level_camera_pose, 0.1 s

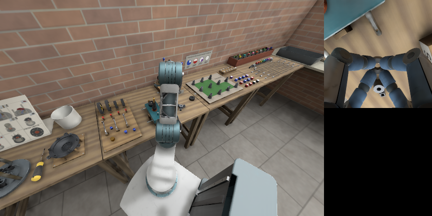R 48 606 678, 0 100 0, 74 -1 68, 15, tips 0 -18 153, 17 0 153, 0 16 152, -17 0 153. Base. Head -54 46. Camera 1558, 0 72 69, 100 0 0
R512652420500600500574499568015t500500500i500500500m500500500r500500500 B500500500 E500500

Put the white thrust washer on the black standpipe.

R506640414500600500574500568000t500525484i462500469m500464470r538500469
